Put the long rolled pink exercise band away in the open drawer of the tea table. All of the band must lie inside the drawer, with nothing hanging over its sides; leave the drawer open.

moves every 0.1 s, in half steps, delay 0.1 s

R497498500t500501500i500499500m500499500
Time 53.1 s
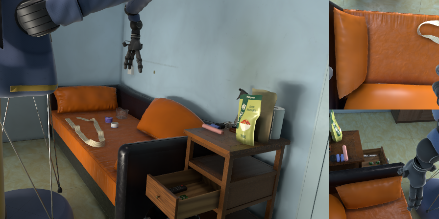C513 R453539709500600500447500585152t500408677i515590678m485590678e485423608

R503500497500498500500t500509500i500491500m500491500
R511504491500494500500t500512500i500488500m500488500
R527512483502490499500t500511500i500489500m500489500
R546520471502482499500t500509499i500490499m500490499
R564528459502476499500t500507500i500489500m500489500
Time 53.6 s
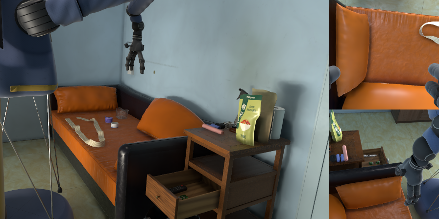C513 R459542705500600501440499580131t500422677i515576679m485576679e487424604

R579534452502470499500t500506500i500489500m500489500e529516441
R587540446502468499500t500506500i500489500m500489500e528516436
R589540444502466499500t500507500i500489500m500489500e528518436
R589540444502466499500t500507500i500489500m500489500e527520438
R590538446502466499500t500508500i500489500m500489500e524520440
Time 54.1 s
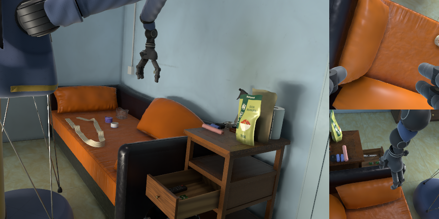C513 R483553691499600502419498559104t500432677i515559678m485559678e495428587

R590538446503466497500t500508500i500488500m500488500e522522441
R590538443503466497500t500509500i500495500m500495500e521522443
R590540443502466499500t500509500i500495500m500495500e517522448
R589540444502466499500t500509500i500497500m500497500e515524452
R589538444503466497500t500509500e515524455
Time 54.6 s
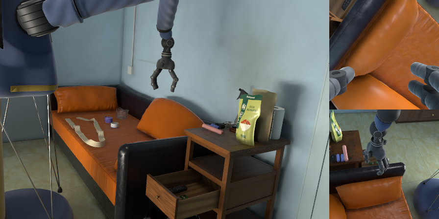C513 R507564677498600504405497531081t500445677i515549678m485549678e499434573

R590538446503466497500t500501500i500496500m500496500e521542450
R589540444503466497500t500510499i500489499m500489499e522554451
R589542444502466499500t500503500i500498500m500498500e522566451
R590538446503466497500t500513498i500493499m500493499e519562457
R589538444503466497500t500499500i500505500m500505500e515552465
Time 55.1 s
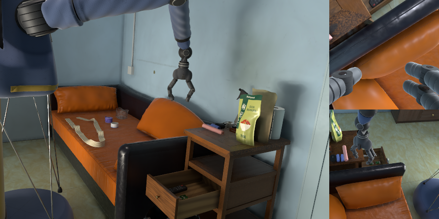C513 R529574664497600506400497503066t500454677i515542678m485542678e504443562

R590538443503466497500t500497500e515556470
R589538444503466497500e512552480
R590542443502466499500e508544488
R590538446502466496500e509550492
R590538446502466496500e509550498
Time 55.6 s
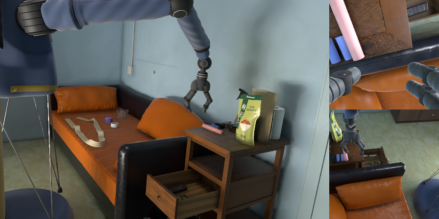C513 R557587648495600508405498469071t500452677i515546678m485546678e507458554

R589538444503466497500e508554504
R581534451503470497500e507554512
R567530456502474496500
R551520467500480497500
R532508479500488497500e503526516
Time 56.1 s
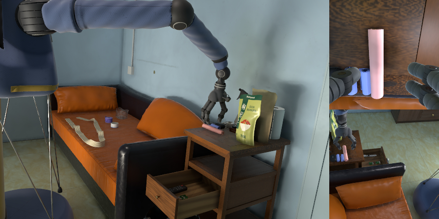C513 R577596635493599509416499445071t500452677i515546678m485546678e509467555

R514502492500494497500e502522509
R502500496e502518509
R498496501
hold
hold
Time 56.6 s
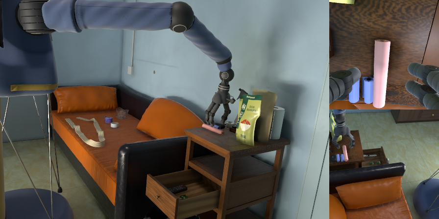C513 R579597634494599509418500443071t500452677i515546678m485546678e509469555

hold
hold
R496494501
hold
R496494501
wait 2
R500504503t500503500i500497500m500497500
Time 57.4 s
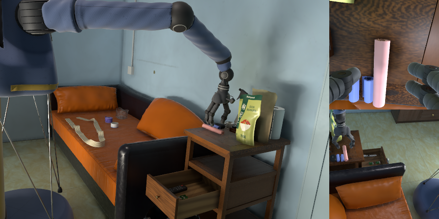C513 R579597634494599509418500443071t500452677i515546678m485546678e509469555

R499516506t500505500i500495500m500495500
R499532508500498500500t500505500
R500542510t500505500i500495500m500495500
R499538508t500505500i500495500m500495500
R497524505500500500500t500505500i500495500m500495500
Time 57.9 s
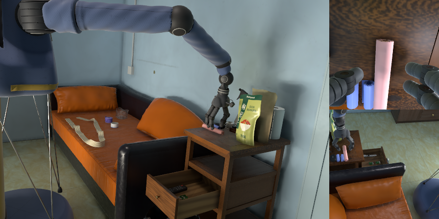C513 R579603636494599509418500442062t500457677i515541678m485541678e509473559

R496510501t500505500i500495500m500495500
Rt500505500i500495500m500495500
Rt500505500i500495500m500495500
Rt500505500i500495500m500495500
Rt500505500i500495500m500495500
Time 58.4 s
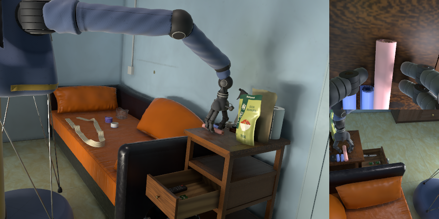C513 R579607636494599509418500442047t500464677i515534678m485534678e509476560

Rt500505500i500495500m500495500
Rt500505500i500495500m500495500
Rt500505500i500495500m500495500
Rt500505500i500495500m500495500
Rt500505500i500495500m500495500
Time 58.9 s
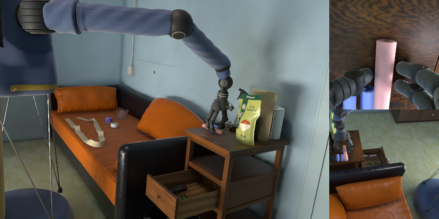C513 R579607636494599509418500442031t500473677i515526678m485526678e509476560

Rt500505500i500495500m500495500
Rt500505500i500495500m500495500
Rt500505500i500495500m500495500
Rt500505500i500495500m500495500
Rt500505500i500495500m500495500
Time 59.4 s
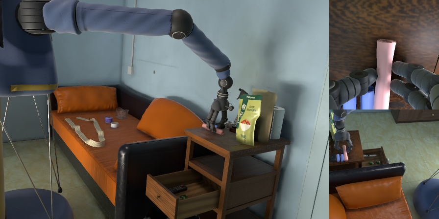C513 R579607636494599509418500442018t500479677i515520678m485519678e509476560

Rt500506500i500495500m500495500
Rt500506500i500494500m500495500
Rt500507500i500494500m500494500
Rt500502499i500493499m500493499
Ri500497499m500492499
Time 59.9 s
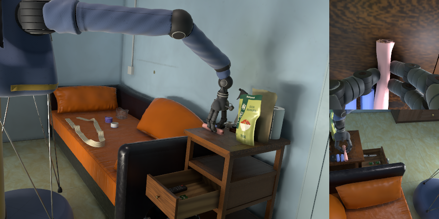C513 R579607636494599509418500442010t500483678i515516679m485516679e509476560

Rm500492499
Rm500492499
Rt500505498i500497499m500496498
R497496500t500509497i500494498m500494497
R497488500t500512495i500491497m500492496
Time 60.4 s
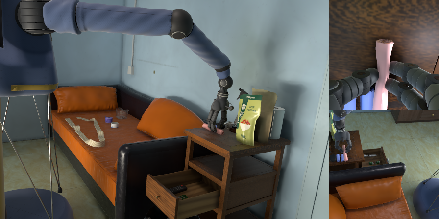C513 R579607636494599509418500442010t500481678i515515679m485512679e509476560

R496478498t500513495i500491497m500491496
R491462495
R484448493
R474444487
R470448485
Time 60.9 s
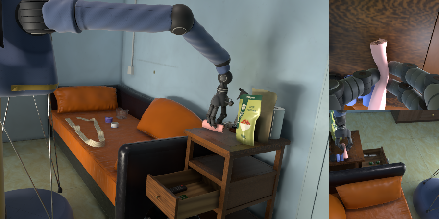C513 R576597635494599509418500442007t500483677i515513678m485512679e509469553

R476464486
R484476493
R491490495
R494494499
hold
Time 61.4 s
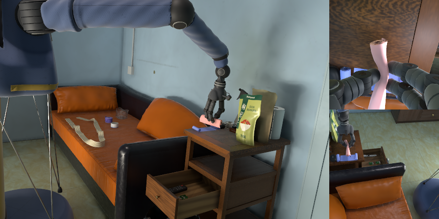C513 R573592632494599509418500442007t500483677i515513678m485512679e508466548

hold
hold
R491496492500502500500
R482494484500508500500
R467492468502516499500e496500450
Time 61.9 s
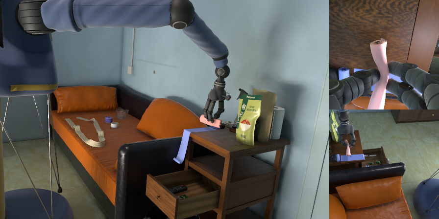C513 R572592631494599508418500443007t500483677i515513678m485512679e508466548

R455492457502522499500e491500425
R447490447503530500500e487508408
R443490445503536500500e484508403
R445490447503538500500
R447492450503538500500
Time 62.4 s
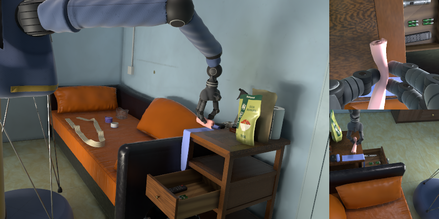C513 R559591618498599512405502470007t500483677i515513678m485512679e504466521

R452494453503540500500
R454496455503540500500
R455498457503538500500
R456500458504538499500
R457504460503538500500e476514438
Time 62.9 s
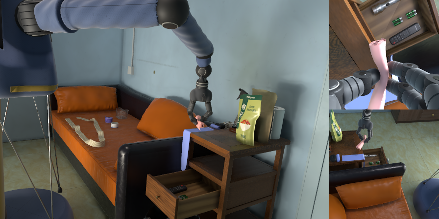C513 R547590606504599515400503505007t500483677i515513678m485512679e498470500

R457508460503538500500e476510445
R460514463503538500500
R460520463503540500500
R461526464503540500500
R462530466503538500500
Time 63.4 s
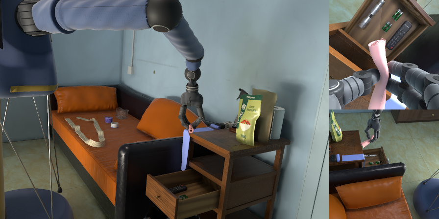C513 R538595596509598515407503537007t500483677i515513678m485512679e493472489

R468538469504538499500
R472544474503538497500
R474552477502540499500
R478556482503540500500e499524496
R483562485504538499500e500524497
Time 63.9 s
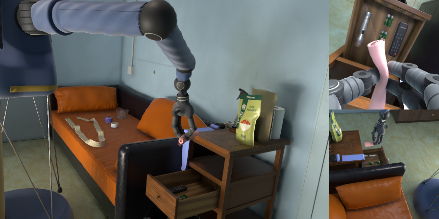C513 R531609588515598513429501570007t500483677i515513678m485512679e489480482

R486570488503538497500e505528506
R489582493503538497500
R495592497503536497500
R496604498502524499500
R499608498e515552534
